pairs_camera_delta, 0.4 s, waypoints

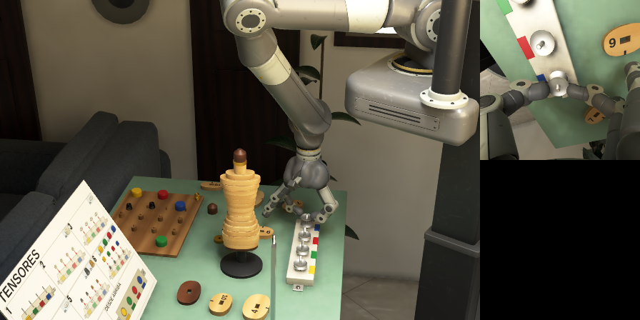R 171 147 1758, 1 89 45, -85 -23 48, 22, tips 0 -26 158, 30 100 175, 0 19 159, -30 98 175. Base. Camera 981, -1 -89 -45

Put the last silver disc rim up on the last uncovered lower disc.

position x=+0 y=+9 z=+5 rotation rx=+0.0 ry=+0.0 rz=+0.1 grip=-15 thumb thumb_x=+0 thumb_y=+2 thumb_z=-1 index index_x=+0 index_y=+0 index_z=+0 middle middle_x=+0 middle_y=-3 middle_z=-1 ring ring_x=+0 ring_y=+1 ring_z=+0 | base forward=+0 left=+0 turn_left=+0.0
